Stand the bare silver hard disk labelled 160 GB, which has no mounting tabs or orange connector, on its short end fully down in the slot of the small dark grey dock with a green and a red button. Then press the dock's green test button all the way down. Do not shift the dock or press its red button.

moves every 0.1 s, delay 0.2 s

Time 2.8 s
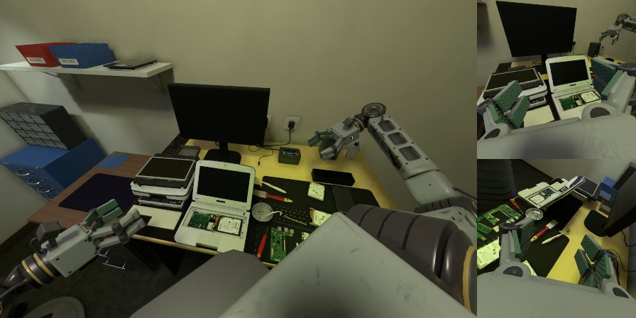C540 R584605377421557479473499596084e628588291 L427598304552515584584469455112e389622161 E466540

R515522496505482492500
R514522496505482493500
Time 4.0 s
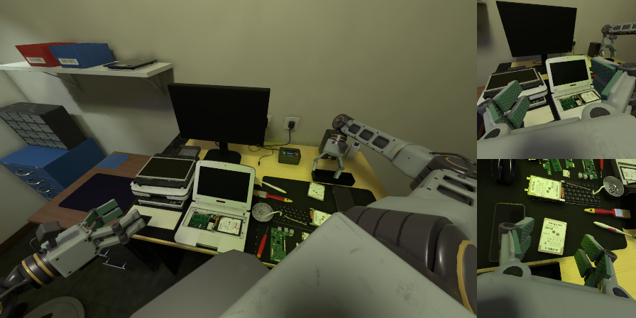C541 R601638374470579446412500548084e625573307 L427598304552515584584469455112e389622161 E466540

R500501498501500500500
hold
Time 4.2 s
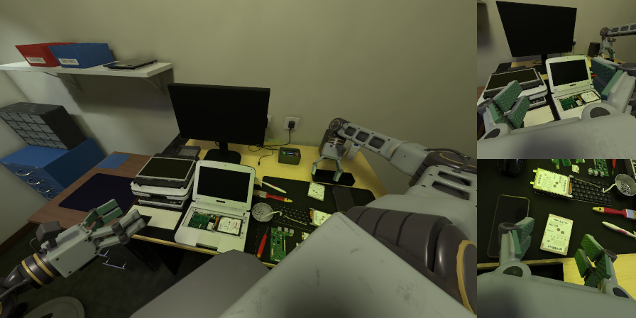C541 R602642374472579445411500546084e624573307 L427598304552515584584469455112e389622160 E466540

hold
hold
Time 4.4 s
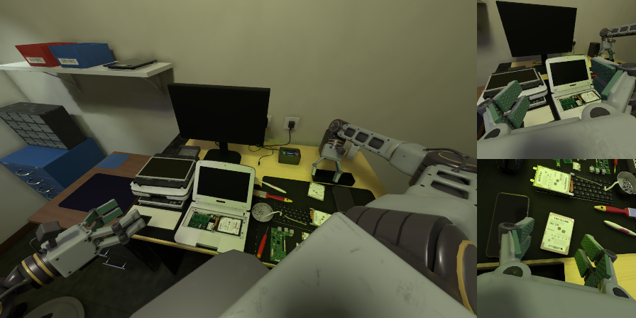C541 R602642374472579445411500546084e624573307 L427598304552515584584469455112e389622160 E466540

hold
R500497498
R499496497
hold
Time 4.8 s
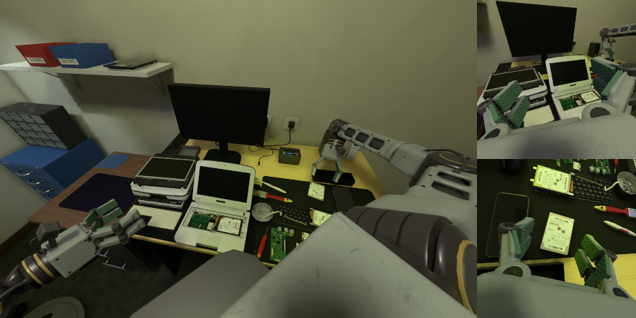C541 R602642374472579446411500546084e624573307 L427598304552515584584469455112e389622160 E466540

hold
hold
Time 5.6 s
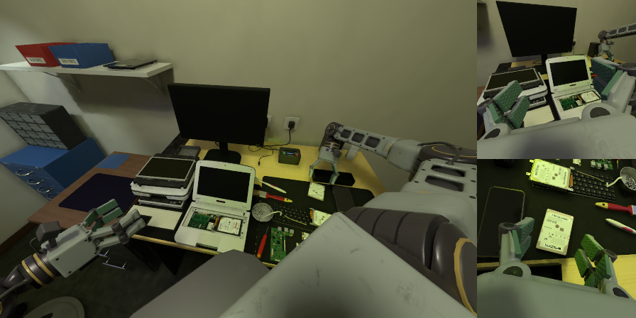C541 R599649374472578445411500545084e622568312 L427598304552515584584469455112e389622161 E466540

R500509499
R500505499
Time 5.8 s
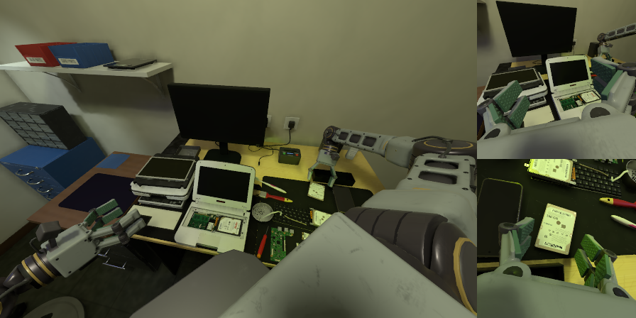C541 R599653374472578445411500545084e621565314 L427598304552515584584469455112e389622160 E466540

R500501499
hold
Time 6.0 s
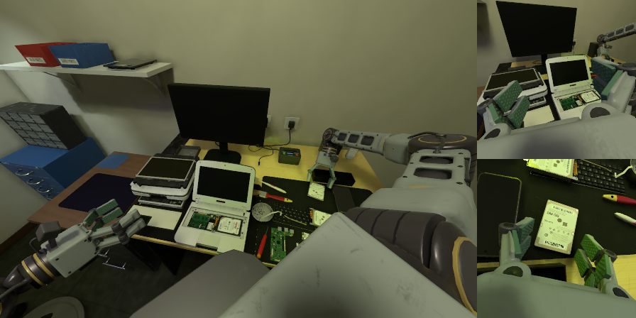C541 R599654374472578445411500545084e620564316 L427598304552515584584469455112e389622160 E466540

R500498498
hold
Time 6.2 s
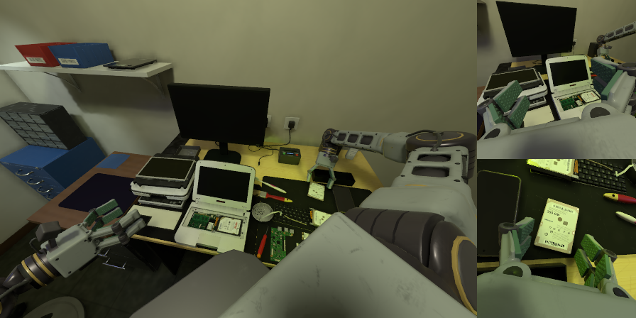C541 R600655374472578445411500545084e619564316 L427598304552515584584469455112e389622160 E466540

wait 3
R499497497
hold
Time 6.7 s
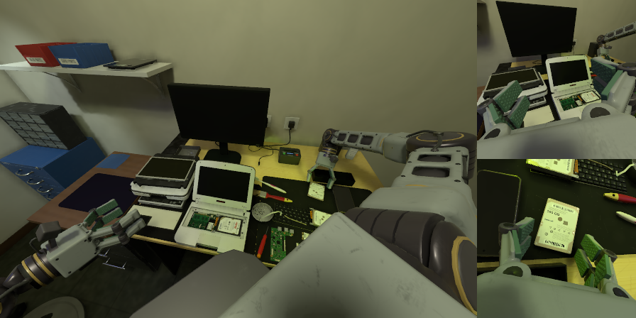C541 R600655374472579445411500545084e620564316 L427598304552515584584469455112e389622160 E466540

hold
hold
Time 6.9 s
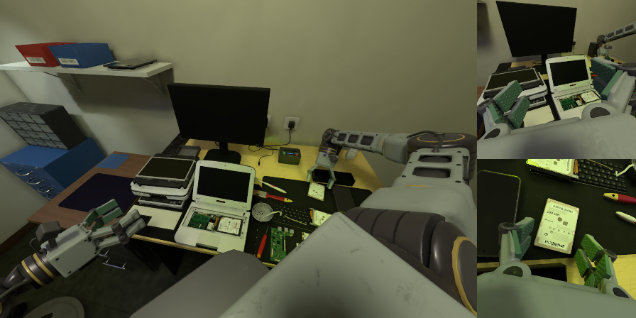C541 R599654374472579445411500546084e620564315 L427598304552515584584469455112e389622160 E466540

R500498498501500500460
R500498498501500500460
R500497498500500500460
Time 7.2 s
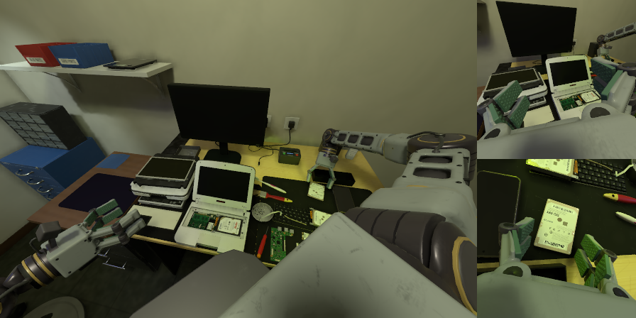C541 R599654374472579445411500545084e620565315 L427598304552515584584469455112e389622160 E466540

R500497499500500500460
R499497499500500500490
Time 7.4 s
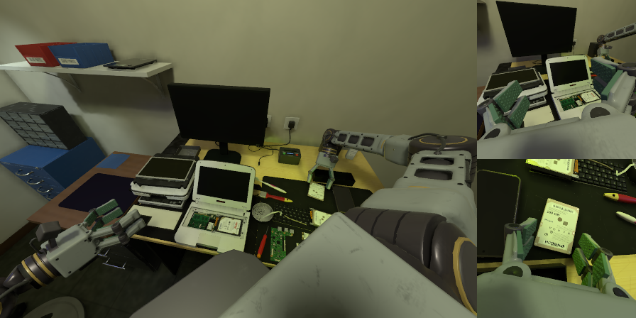C541 R599655374472579445411500545069e620565315 L427598304552515584584469455112e389622161 E466540

R499497498500500500490
R500492497500500500490
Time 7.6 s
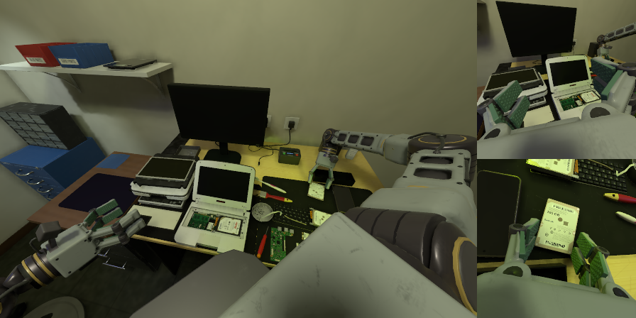C541 R599655374472579445411500545069e620565315 L427598304552515584584469455112e389622160 E466540

R500484497
R496474504501501501500 L500499498
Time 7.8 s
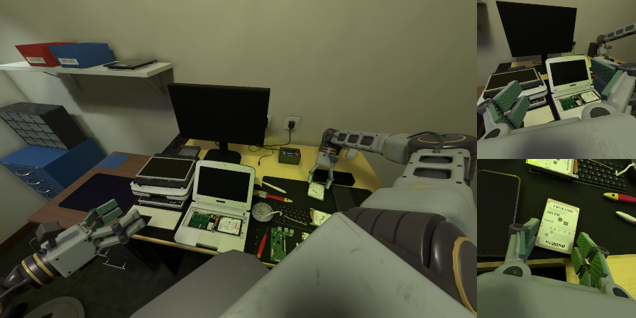C541 R599654374472579445411500545069e621566314 L427598304552515584584469455112e389622160 E466540

R490466516504502503500
R483467528509503505500
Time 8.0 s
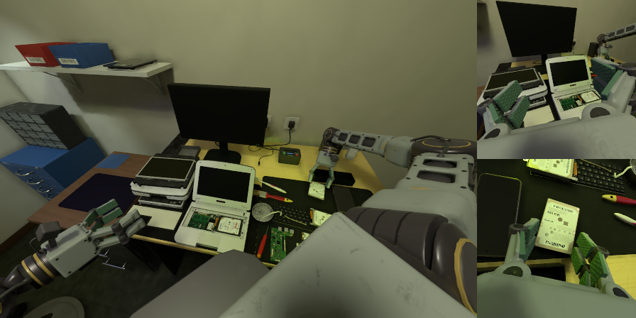C541 R599651374472579446411500546069e622568312 L427598304552515584584469454112e389622160 E466540

R480478536514503506500
R480488537517503505500
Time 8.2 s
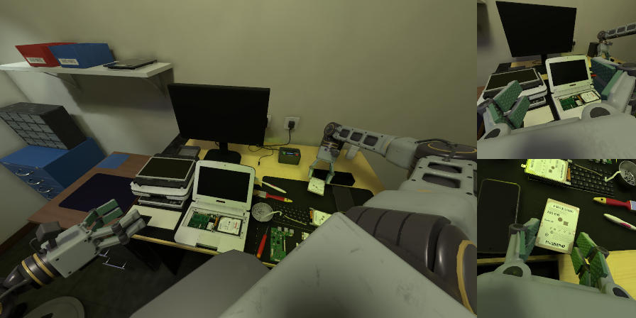C541 R597644380469581450412495547069e621568313 L427598304552515584584469454112e389622160 E466540

R482492535519503503500
R484492531520502501500
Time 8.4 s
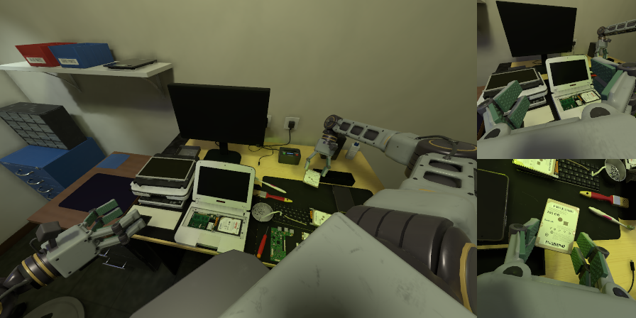C541 R591640390464585462414485548069e621566314 L427598304552515584584469455112e389622160 E466540

R485490527520501500500
R487489523520500499500
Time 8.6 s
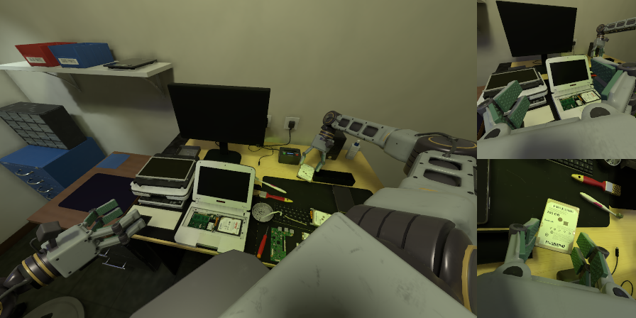C541 R589639395463588472414479547069e621567313 L427598304552515584584469455112e389622160 E466540

R488487520520499498500e506513488
R490486516519499497500
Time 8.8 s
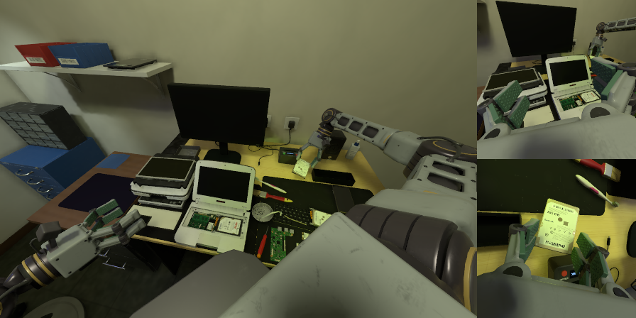C541 R586637401463592485414473544069e623571310 L427598304552515584584469455112e389622160 E466540

R491484513519498497500
R492483511519498497500
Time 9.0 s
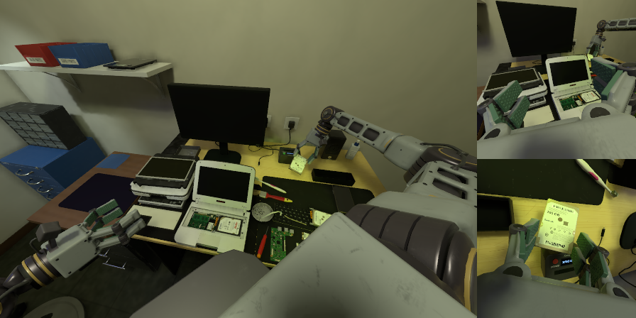C541 R583635406465594498413468539069e624574307 L427598304552515584584469455112e389622160 E466540

R493482509519498496500
R494481507519498495500
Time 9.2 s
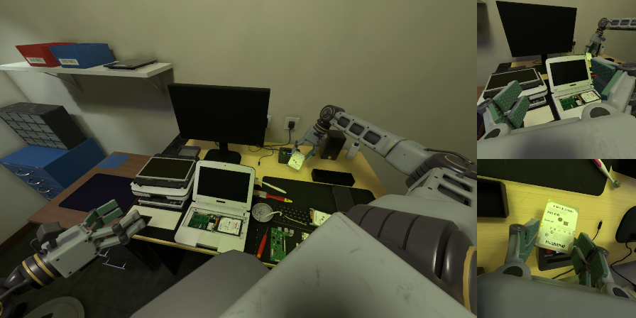C541 R582631409467594511412466533069e625578304 L427599304552515584584469455112e389622160 E466540

R495481506518498495500
R495481505518499495500
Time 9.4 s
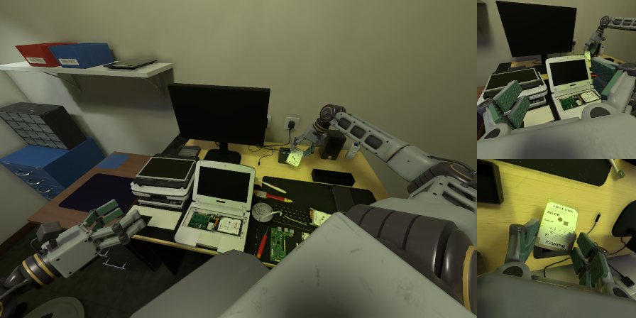C541 R580628411470593524410464527069e626582300 L427598304552515584584469454112e389622160 E466540

R495482504518499494500
R496483503518499493500
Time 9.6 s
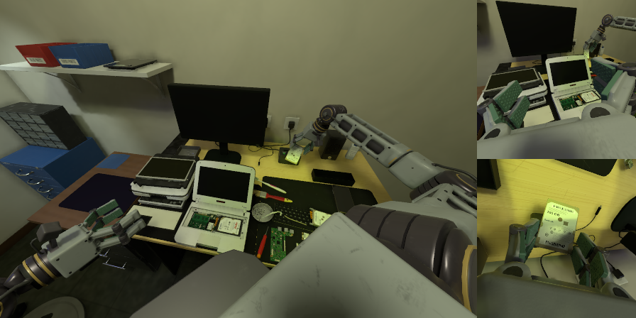C541 R579624413474590535409465521069e627585297 L427598304552515584584469454112e389622160 E466540

R497484503518500492500
R497485504517502491500
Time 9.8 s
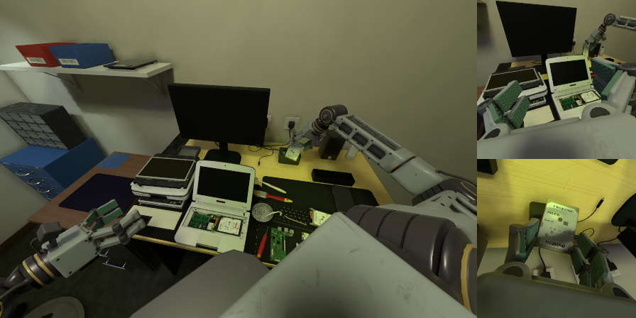C541 R578620414478585547407467516069e627587293 L427598304552515584584469454112e389622160 E466540

R497487504516503490500
R497491505515504489500
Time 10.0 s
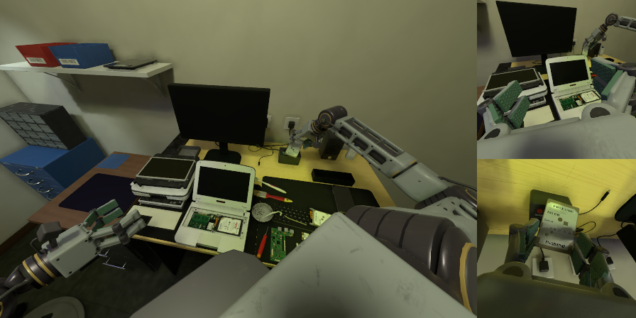C540 R578617415483580558405471512069e628589290 L427598304552515584584469454112e389622161 E466540

R498494505513505487500
R497498508511506485500
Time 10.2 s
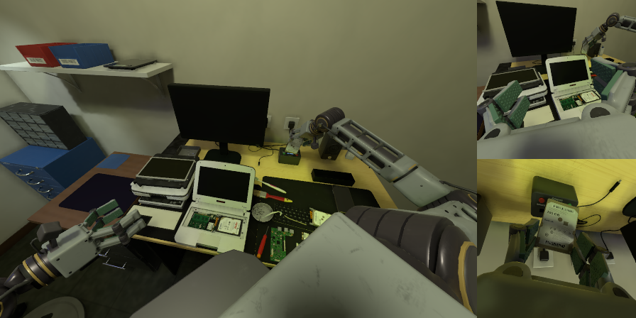C540 R577615416491574567403477511069e628589289 L427598304552515584584469455112e389622161 E466540

R496505512509507484500
R497510513506506487500
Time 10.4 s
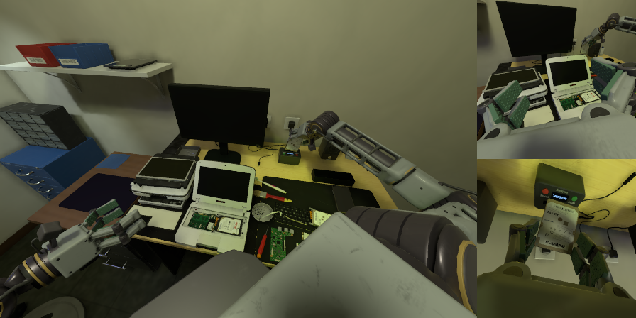C540 R577615417500568574402486514069e628588291 L427598304552515584584469455112e389622161 E466540

R499512511503503493500
R501509507501501497500
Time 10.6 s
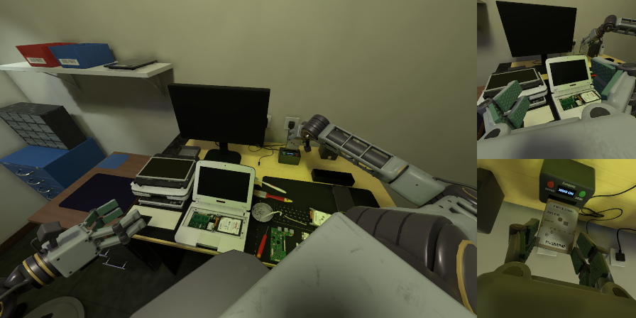C541 R575618421513562577402498519069e628584296 L427599304551516584584469455112e389622161 E466540

R501503502
hold
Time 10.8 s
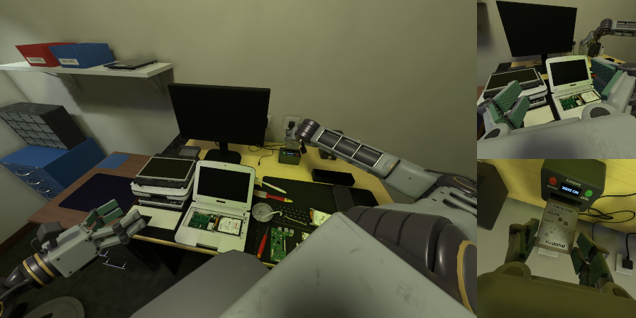C541 R576621423516561578402500520069e627582298 L427599304552516584584469455112e389622160 E466540

hold
hold
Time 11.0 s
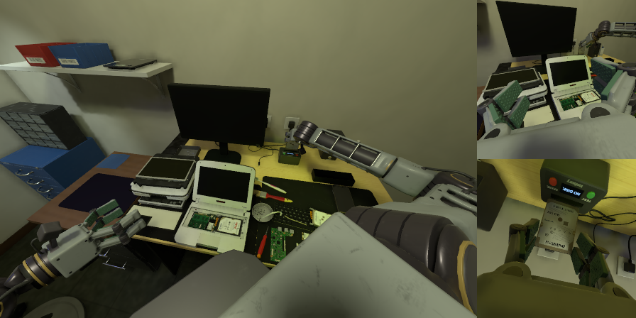C541 R576621423516561578402500520069e627582298 L427598304552515584584469455112e389622160 E466540

R498499499500499501500
R497500500500498501500
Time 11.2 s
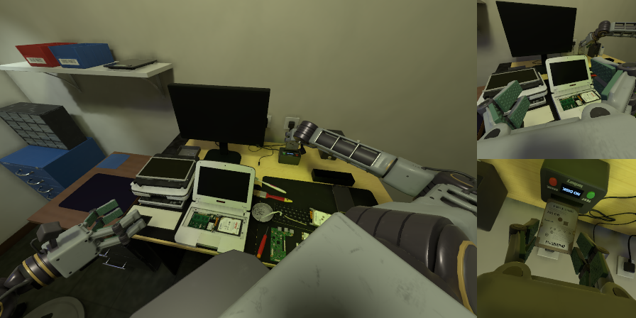C541 R576621423516561578402500520069e627582298 L427598304552515584584469455112e389622160 E466540

R497501500501498501500
R499502499
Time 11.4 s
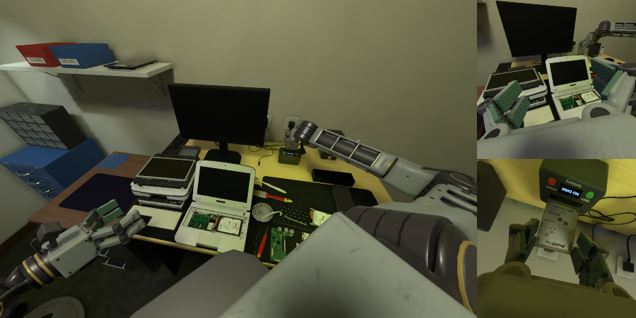C541 R575621423514561578402499518069e627582298 L427598304552515584584469455112e389622160 E466540

R500504498
R500505498500500500500
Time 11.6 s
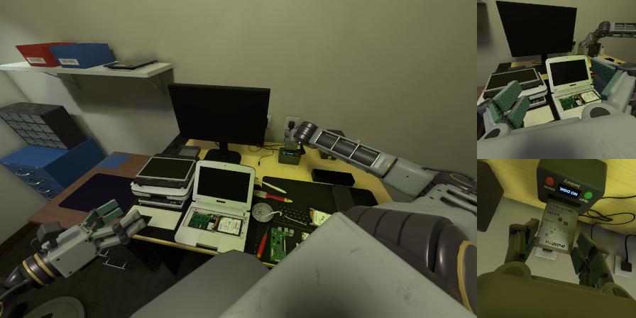C541 R575622424513561578402499518069e627583298 L427599304552515584584469455112e389622160 E466540

R500508498
R500511499
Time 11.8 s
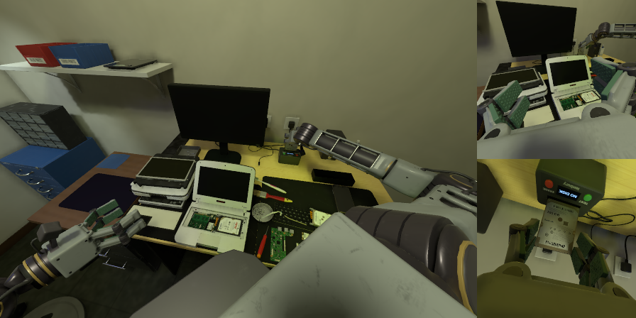C541 R575624424513561578402499517069e627583298 L427598304552515584584469455112e389622160 E466540

R500514499
R499516499
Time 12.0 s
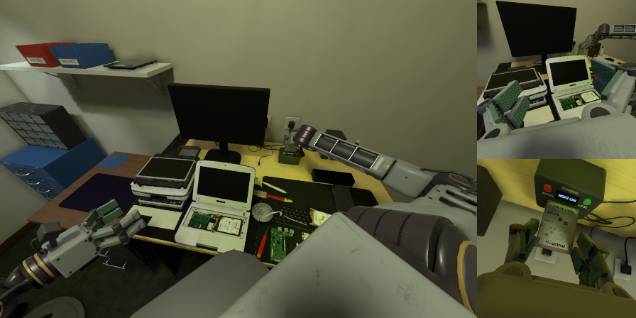C541 R575627424513561578402499518069e627583298 L427598304552515584584469455112e389622160 E466540

R500515499
R500514498
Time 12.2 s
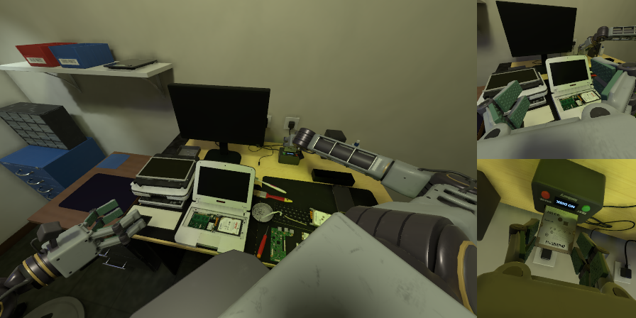C541 R575630424513561578402499518069e627582299 L427598304552515584584469455112e389622160 E466540

R500511498
R500508498
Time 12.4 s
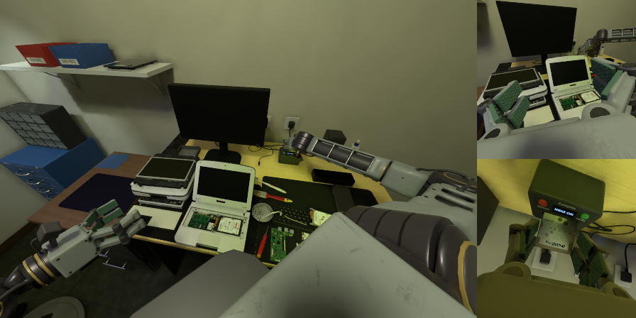C541 R575634424513561578402498517069e627582299 L427598304552515584584469455112e389622160 E466540

R500506499
R500505499e499494506
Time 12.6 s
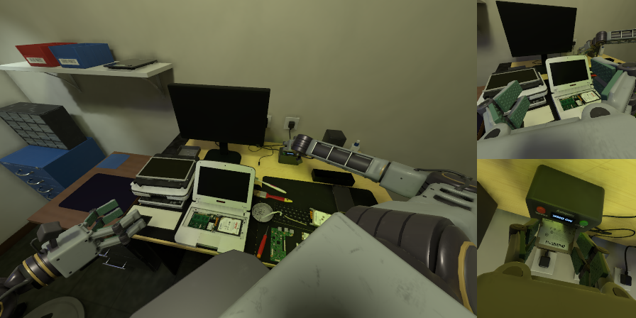C541 R575636424513561578402498518069e626582299 L427598304552515584584469455112e389622160 E466540

hold
hold
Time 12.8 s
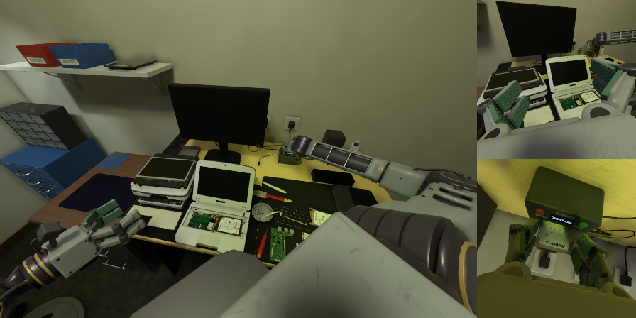C540 R575636424513561578402498517069e626582300 L427598304552515584584469454112e389622161 E466540

R500502499
R500499499
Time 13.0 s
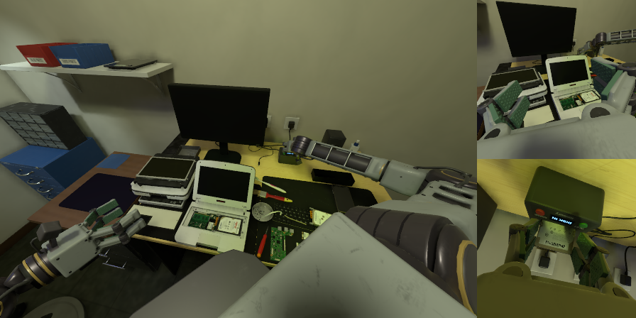C540 R575636424513560579402499518069e627581301 L427598304552515584584469454112e389622161 E466540

R500498499
hold
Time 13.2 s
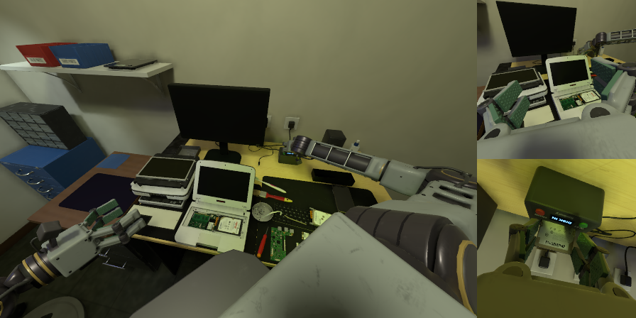C540 R574636424513561578402499518069e626581300 L427598304552515584584469455112e389622161 E466540

hold
R500498498500500500513
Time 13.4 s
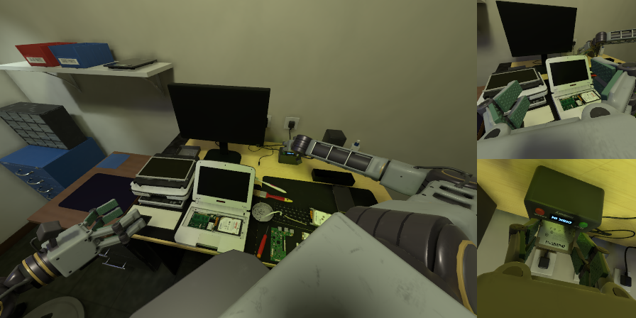C541 R574636424513561578402498517069e626581300 L427598304552515584584469455112e389622161 E466540

hold
hold
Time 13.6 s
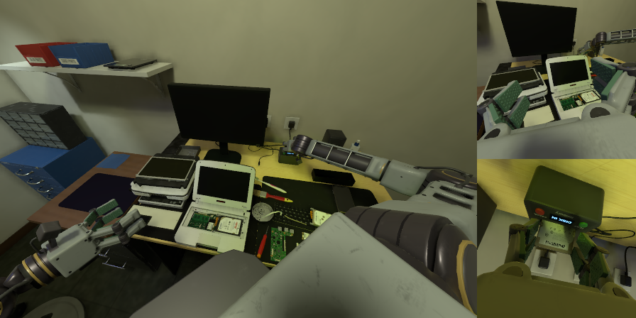C540 R575636424513561578402498517069e627581300 L427598304552515584584469455112e389622161 E466540

R500498498
R500497496
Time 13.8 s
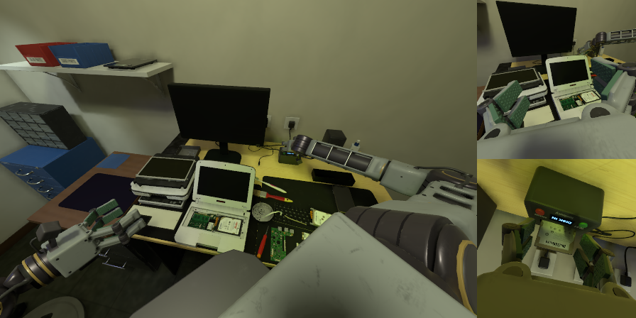C541 R575636424513561578402498517082e627581300 L427598304552515584584469454112e389622161 E466540

R498492486499500499500
R496488477
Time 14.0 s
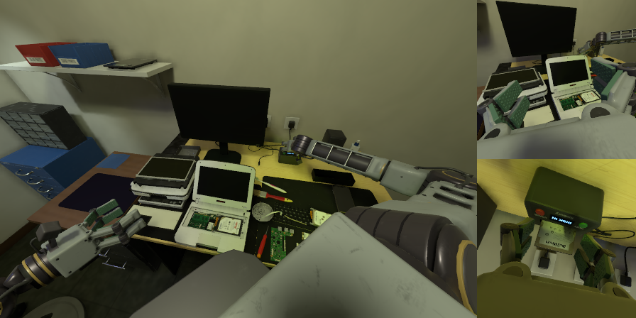C541 R575636423513561578402498517082e627581299 L427598304552515584584469454112e389622161 E466540

R496489481499500499500
hold
